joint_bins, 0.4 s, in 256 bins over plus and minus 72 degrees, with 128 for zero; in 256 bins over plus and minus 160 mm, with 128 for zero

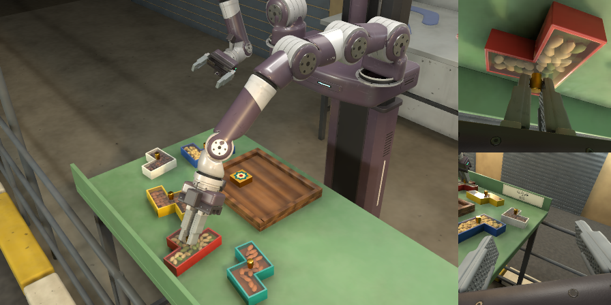R joints 85 47 42 112 -102 -81 135, 290 -329 157, 94 32 -7, 32 -85 41, 94. L joints -3 80 -2 56 138 -17 -124, 727 191 51, 57 16 -81, -26 97 0, 15. Torso joints 778. Base. Camera 1138 909 818, -50 -67 -55, -79 62 -3

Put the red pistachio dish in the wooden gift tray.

128 128 128 128 128 128 128 255 128 123 130 133 125 129 131 0 128 128 128 128
